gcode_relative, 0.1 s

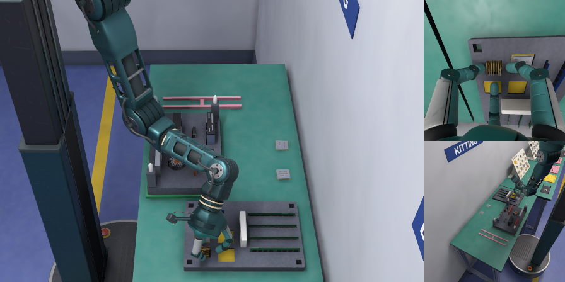R 326 -296 42, 1 -5 -100, 53 85 -3, 44, tips 0 -29 152, 29 17 152, -24 14 152. Base. Camera 317 -1189 1351, 1 70 -71, 100 0 1

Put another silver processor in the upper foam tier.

G91 G1 X3.7 Y7.6 Z17.9 A0.0 B0.0 C0.0 S58.1
M100 (thumb) 0.0 -1.0 0.0
M100 (index) -1.8 -1.0 -0.2
M100 (middle) -0.9 0.5 -0.2
